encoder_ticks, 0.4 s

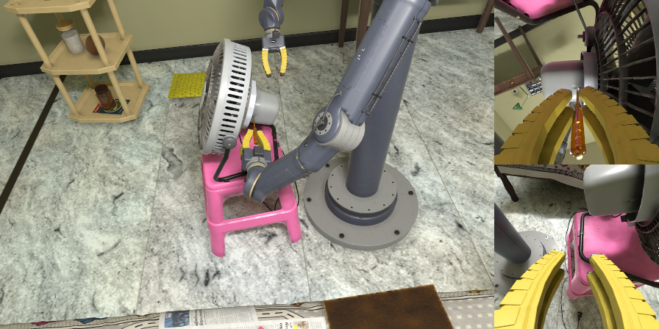R joints 57 51 -123 95 -12 20 -143, 370 -202 658, 0 77 -64, 100 0 0, 35. L joints 31 30 -78 45 -36 87 -2, 470 141 657, 3 -100 -4, 96 2 28, 10. Camera 424 1111 1589, 6 -67 -74, -100 2 -10
2695,2623,646,3124,1917,2275,418,35,2398,2386,1162,2556,1635,3038,2027,10

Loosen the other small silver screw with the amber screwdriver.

2695,2623,646,3124,1917,2275,418,34,2422,2399,1082,2576,1709,3017,2272,0
